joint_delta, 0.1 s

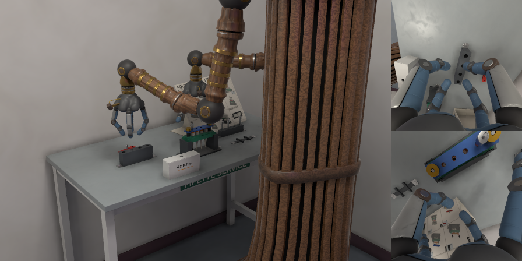R joints -21 43 -56 66 35 -92 30, 535 289 154, 0 0 -100, 77 64 0, 26, tips 0 -23 163, 145 0 158, 0 23 162, -143 0 160. L joints -70 -8 120 109 8 -113 -146, 355 631 166, 0 0 -100, 15 99 0, 50, tips 0 35 179, 35 0 179, 0 -35 179, -35 0 178. Torso joints 590. Base. Camera -1631 800 909, 91 -21 -35, -23 -97 -1

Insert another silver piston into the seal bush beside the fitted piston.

R543493500493496515457501t500500500i500500500m500500500r496500496 L501501500500499500499501t500500500i500500500m500499500r500501500 B500500500
